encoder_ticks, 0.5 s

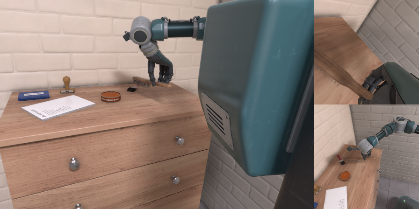R joints 97 -5 -96 74 71 -110 130, 556 117 98, 1 1 -100, 57 -82 0, 14, tips 16 34 124, 20 63 125, 4 62 124, -13 60 121, -28 61 109. Torso joints 727. Camera -243 255 310, 92 -17 -35, -16 -99 6
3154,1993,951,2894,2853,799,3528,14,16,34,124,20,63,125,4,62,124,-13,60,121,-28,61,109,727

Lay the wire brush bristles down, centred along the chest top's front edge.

3174,2041,956,3048,2809,895,3418,0,13,60,112,20,46,119,4,55,121,-12,57,120,-28,61,109,726
